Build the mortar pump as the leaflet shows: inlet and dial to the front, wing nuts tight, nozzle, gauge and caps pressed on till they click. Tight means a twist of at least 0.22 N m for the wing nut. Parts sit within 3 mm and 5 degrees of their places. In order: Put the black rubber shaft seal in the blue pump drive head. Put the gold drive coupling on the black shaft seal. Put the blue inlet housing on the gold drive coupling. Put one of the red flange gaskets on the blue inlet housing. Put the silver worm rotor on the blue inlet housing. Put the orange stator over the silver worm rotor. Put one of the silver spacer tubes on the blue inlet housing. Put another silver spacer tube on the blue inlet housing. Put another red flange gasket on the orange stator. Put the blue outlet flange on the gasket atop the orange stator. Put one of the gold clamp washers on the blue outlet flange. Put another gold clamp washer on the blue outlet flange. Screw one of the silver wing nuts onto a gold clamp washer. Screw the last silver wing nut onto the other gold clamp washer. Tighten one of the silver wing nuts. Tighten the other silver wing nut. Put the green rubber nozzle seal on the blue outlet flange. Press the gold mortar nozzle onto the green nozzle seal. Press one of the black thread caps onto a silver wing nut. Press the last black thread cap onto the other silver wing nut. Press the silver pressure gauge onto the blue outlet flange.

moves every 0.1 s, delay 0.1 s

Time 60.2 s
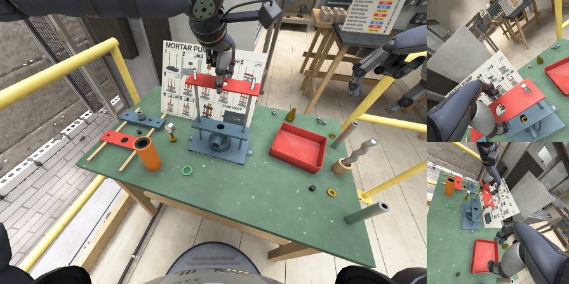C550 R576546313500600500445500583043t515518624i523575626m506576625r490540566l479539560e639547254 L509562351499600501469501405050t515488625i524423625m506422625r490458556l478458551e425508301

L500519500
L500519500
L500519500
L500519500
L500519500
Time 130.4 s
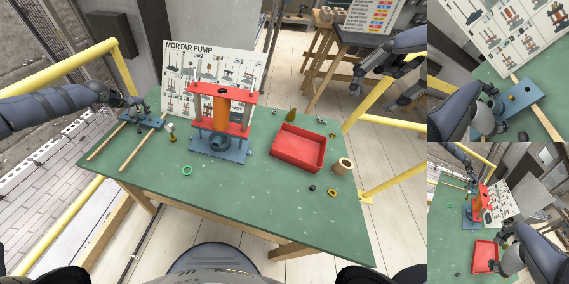C550 R576547313500600500444500583037t515521624i523573625m506573626r490540566l478539560e639545251 L424623384500600500468500405050t515485624i524420625m506420625r490460563l479461557e384555291

L502476500r500500497l500500498
L511463497r500500497l500500498
L520455492
L525450490r500499498l500499498e502477500
L527448490e504475501
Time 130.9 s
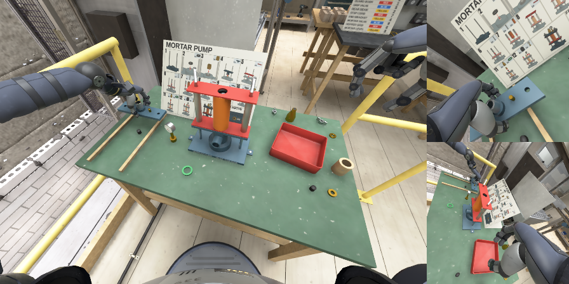C550 R576547313500600500444500583037t515521624i523573625m506573626r490540566l478539560e639545251 L430607382500600500469500405050t515486624i524421625m506420625r491460559l479460554e383550290

L528448489e505476501
L528448489r499499499l500499498
L529448489
L529449489
L528449489r500499499e514474505
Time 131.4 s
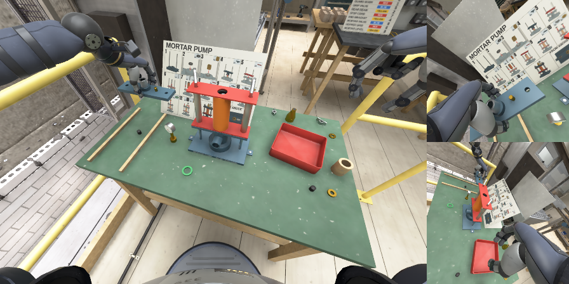C550 R576547313500600500444500583037t515521624i523573625m506573626r490540566l478539560e639545251 L445579376500600500469500405050t515486624i524421625m506420625r490459557l478459551e386537290

L528448488
L529448488
L530451488
L535459487
L541468484e524476506
